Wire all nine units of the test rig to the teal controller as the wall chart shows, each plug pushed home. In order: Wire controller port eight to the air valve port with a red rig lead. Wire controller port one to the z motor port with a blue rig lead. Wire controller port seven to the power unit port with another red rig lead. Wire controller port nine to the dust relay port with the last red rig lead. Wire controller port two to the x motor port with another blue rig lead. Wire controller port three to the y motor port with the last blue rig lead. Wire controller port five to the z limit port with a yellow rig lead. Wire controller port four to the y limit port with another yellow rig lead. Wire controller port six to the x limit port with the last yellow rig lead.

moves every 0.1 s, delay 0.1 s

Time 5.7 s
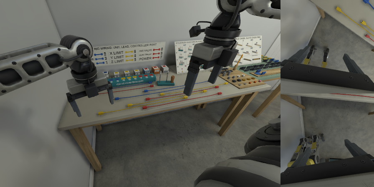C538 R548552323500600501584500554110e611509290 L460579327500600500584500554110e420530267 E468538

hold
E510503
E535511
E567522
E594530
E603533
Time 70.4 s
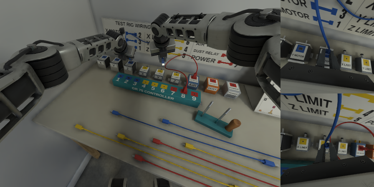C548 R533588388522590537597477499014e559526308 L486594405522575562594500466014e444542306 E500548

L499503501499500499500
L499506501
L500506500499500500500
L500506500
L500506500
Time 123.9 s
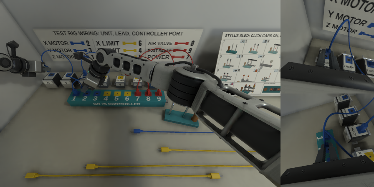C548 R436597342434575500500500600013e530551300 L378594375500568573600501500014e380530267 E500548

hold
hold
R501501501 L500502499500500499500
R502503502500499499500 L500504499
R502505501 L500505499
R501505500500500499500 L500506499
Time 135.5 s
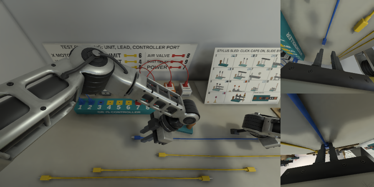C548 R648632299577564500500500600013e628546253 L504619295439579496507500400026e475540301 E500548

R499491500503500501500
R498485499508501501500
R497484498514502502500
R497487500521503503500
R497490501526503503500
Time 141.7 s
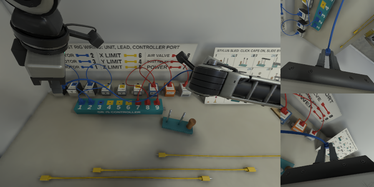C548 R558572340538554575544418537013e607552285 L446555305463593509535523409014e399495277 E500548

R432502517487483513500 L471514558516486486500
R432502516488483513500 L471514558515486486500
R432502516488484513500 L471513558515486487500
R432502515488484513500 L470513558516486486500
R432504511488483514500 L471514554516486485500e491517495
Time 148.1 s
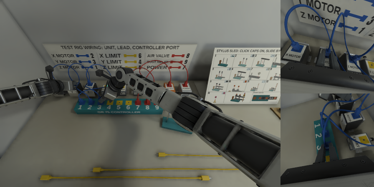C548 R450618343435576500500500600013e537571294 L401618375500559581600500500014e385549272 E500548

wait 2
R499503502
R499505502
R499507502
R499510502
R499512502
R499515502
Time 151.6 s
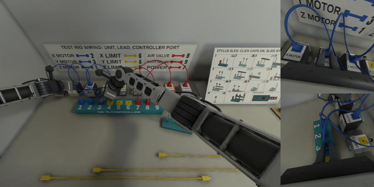C548 R450618344435576500499500600013e536570294 L401618375500559581600500500014e385549271 E500548

R502505500
R503505500
R503505499
R503505498
hold
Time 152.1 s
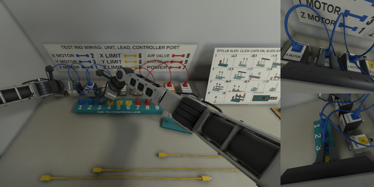C548 R450618344434575501500499600013e538572293 L401618375500559581600500500014e385549271 E500548

R502505498
R501506498
R500506498
R499506498
R498506498
R497505499
R496505499
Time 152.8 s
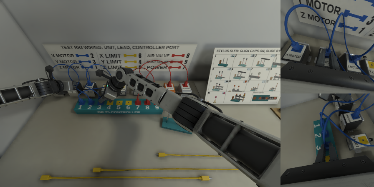C548 R450618343435576501500499600013e537571293 L401618375500559581600500500014e384549271 E500548

R495505499
R495505500
R496504501
R498504502
R499502502
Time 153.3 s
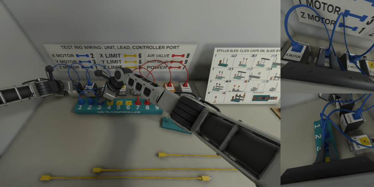C548 R449618343435576499499500600013e535570293 L401618375500559581600500500014e385549271 E500548

R500503501
R500504501500500500500
R500504501
R500505501
R500507500499500499500
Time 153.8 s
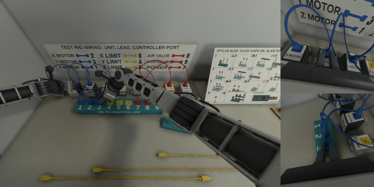C548 R449619343435576499499501600013e535571293 L401618375500559581600500500014e385549271 E500548

R500508500
R500507500499500500500
R500509500
R500510500
R500511500
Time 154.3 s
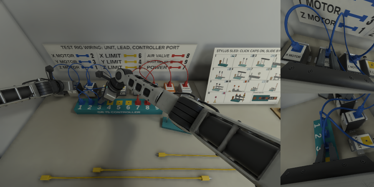C548 R449620343434575498499502600013e534571293 L401618375500559581600500500014e384549271 E500548

R501511500499500499500
R501512499
R501512499499500499500
R501512499499500499500
R501509498499499500500
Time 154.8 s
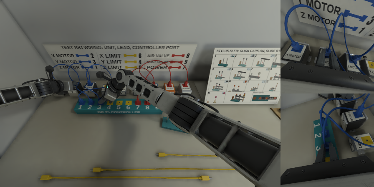C548 R449621343433575498499502600013e534571293 L401618375500559581600500500014e385549271 E500548

R501510498
R501511499
R501512499498500499500
hold
R499501501500500499500 L499502501
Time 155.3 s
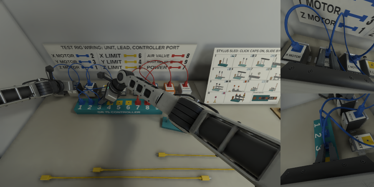C548 R449621343432573497498502600013e534571293 L401618375500559581600500500014e385549272 E500548

hold
R499501501500500500500
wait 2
R499502501
R499503501500500500513 L499503501500500500512
hold
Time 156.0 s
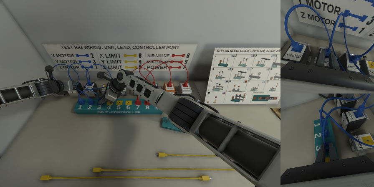C548 R449621343433574497498502600013e535571292 L401618375500559581600500500014e384549271 E500548

hold
hold
hold
hold
R503496500 L500497496
R508490500 L500492491
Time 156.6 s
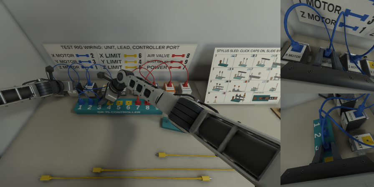C548 R450621343433574497498502600026e536572292 L401618374500559581600500500026e384549270 E500548

R512478499 L500481485
R514467497 L500472481
R513456495 L501462480
R513450492500500499500 L502457479498501501494
R519453490500500496500 L507458476495504504500
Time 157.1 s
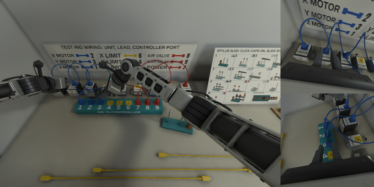C548 R456604341433574498498502600026e545572294 L402603366500559581600500500024e379542262 E500548

R529461490500500491500 L514464473492506508500
R545475491500499486500e529483511 L521476467488509512500
R558486493500499481500 L526487462484512515500
R567494493499500479500 L529493458482514517500
R570497492499500478500 L531495457482515518500
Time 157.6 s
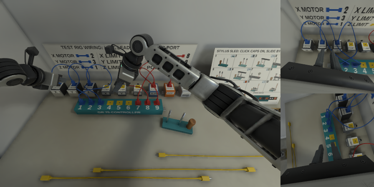C548 R479589337453588499499501600026e560565300 L412589348498574567597518483020e374533252 E500548

R570499487500499477500 L531497456481515519500
R569499483500499477500e539482499 L531498456481514519500e507490521
R568500477500499478500e545470499 L530500456481514518500e509488529
R567500473500500479500e547460496 L529501456481514518500
R566500470499500479500e544455492 L529501456481515519500
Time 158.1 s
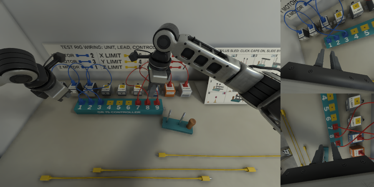C548 R516588327491600500499500600026e581555300 L428588324484590540578536449020e377528260 E500548

R566501469499500479500e540453488 L529501456481515519500
R565501469499500479500e534460485 L529501456481514519500
R564502469499500479500e530464483 L528503457481514519500
R561507468499500480500e526474481 L528510458481514518500e552495551
R558513465499500481500e525496479 L528519459482513517500e563492549
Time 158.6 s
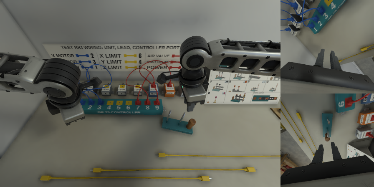C548 R551589311529596500499500600026e603533293 L444589300460590516546535419020e393523284 E500548

R553521464500500483500 L526528461483513517500e573500545
R549528463500500484500 L525536463484512517500
R546532461500500485500 L525541463484512516500
R545534461499500485500 L524543464484512515500e572542515
R544533461500500486500 L522539467485511513500e568536504
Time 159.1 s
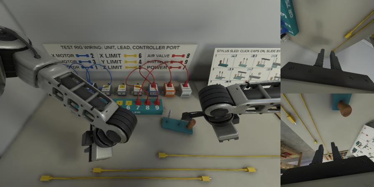C548 R578603290556583501499500600026e615536281 L458607279435576502516517403020e431532305 E500548

R543532461500500486500 L520533472487509511500e555535496
R539530464500500487500 L515525480491507508500
R534526469500500489500 L509516487494505505500
R525519477500500492500 L504508494
R516512486500500494500
